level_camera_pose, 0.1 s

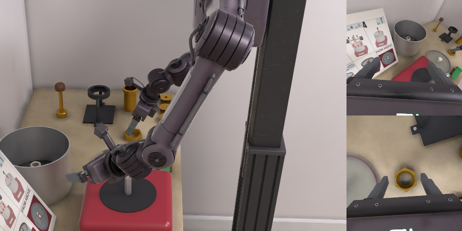R -90 1087 1666, -41 91 8, 21 0 98, 75. L -166 859 1128, -57 55 61, 68 -9 72, 110. Base. Camera 1141, 3 53 85, 100 -5 0
R477772667459591508521500598075 L458715532443555561568491572110 B500500500

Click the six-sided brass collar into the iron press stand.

R477772667459591509521500598075 L459715532443555561568491572110
